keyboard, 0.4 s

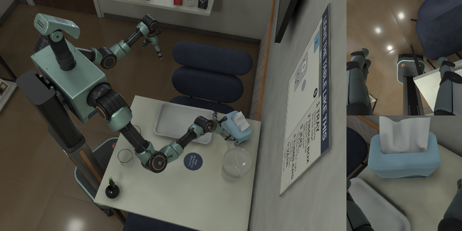R 276 1480 798, 62 72 30, 44 0 -90, 126, tips 0 -101 126, 12 102 129, -12 102 129. L -148 1407 1303, 0 100 0, 70 0 -71, 126, tips 0 75 145, 12 -74 147, -12 -74 147. Base. Camera 1580, -1 86 51, 100 1 0

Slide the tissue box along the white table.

R> d24 f27 w14
